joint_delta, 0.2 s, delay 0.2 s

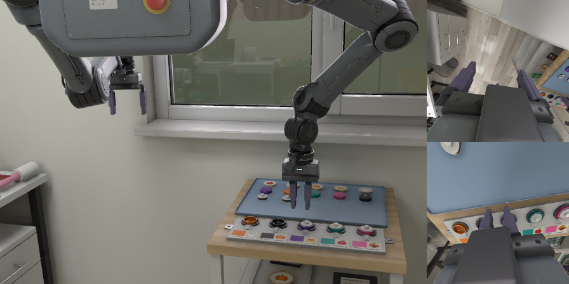R joints 56 55 -108 98 -44 -25 135, 327 -321 55, 1 0 -100, -16 -99 0, 27. L joints 34 -5 11 73 -32 -109 25, 599 229 264, 0 0 -100, 0 -100 0, 94. Torso joints 699. Base. Camera -943 -260 586, 95 13 -27, 12 -99 -4

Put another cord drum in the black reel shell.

R526393539346440576497500 B500500500
